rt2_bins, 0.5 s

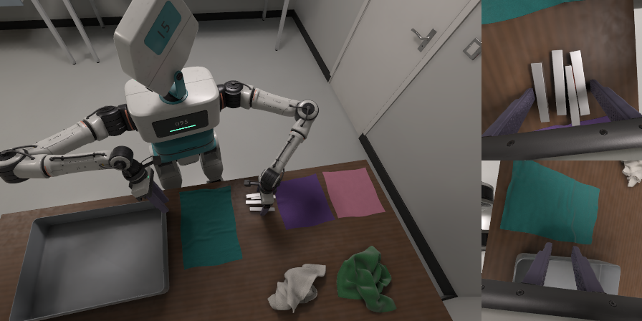R 365 -145 1000, 37 25 -89, 93 -15 34, 38. L 419 265 814, 0 0 -100, -97 26 0, 108. Base. Camera 748 -36 1888, -46 23 -86, 35 93 6

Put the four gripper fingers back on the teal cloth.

0 128 128 128 128 128 128 178 127 128 127 128 128 128 95 128 128 128
